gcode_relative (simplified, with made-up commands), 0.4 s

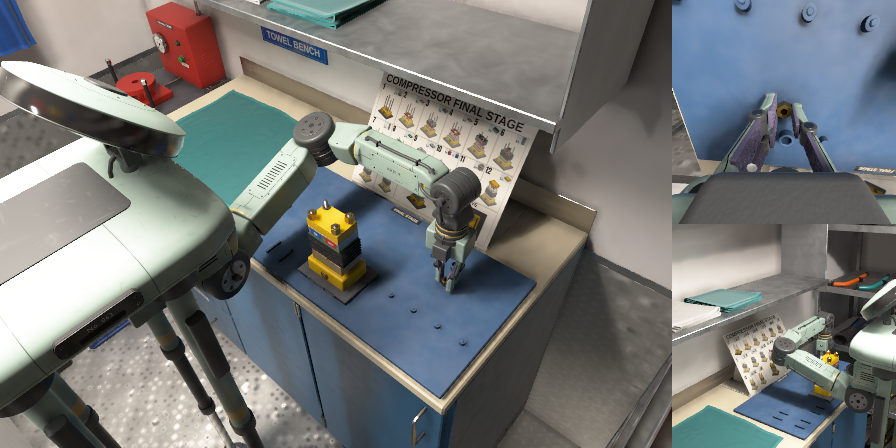R 572 -331 37, 0 0 -100, -13 99 0, 18. Base. Camera -50 -705 912, 47 54 -70, 69 -72 -9

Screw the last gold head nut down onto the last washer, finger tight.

G91 G1 X-8.7 Y26.4 Z48.1 A-0.2 B-0.1 C22.7 S8.9
